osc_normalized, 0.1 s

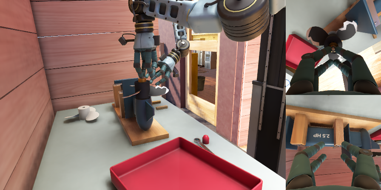R 318 -308 161, 80 17 -57, -21 98 0, 40, tips 19 -28 131, 19 28 131, -19 28 131, -19 -27 131. L 409 -92 235, 0 -1 -100, -59 -81 1, 5, tips 18 10 130, 19 -11 130, -19 -7 129, -19 7 129. Base. Camera 605 536 355, -26 -92 -29, -96 29 -7

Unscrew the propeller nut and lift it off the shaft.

[0.000, 0.000, 0.000, 0.000, 0.000, 0.000, 0.27, 0.000, 0.000, 0.000, 0.000, 0.000, 0.000, 0.000, 0.000, 0.000, 0.000, 0.000, 0.000, 0.000, -0.009, 0.000, 0.002, 0.000, 0.169, 1.00, 0.000, 0.000, 0.000, 0.000, 0.000, 0.000, 0.000, 0.000, 0.000, 0.000, 0.000, 0.000, 0.000, 0.000, 0.000]
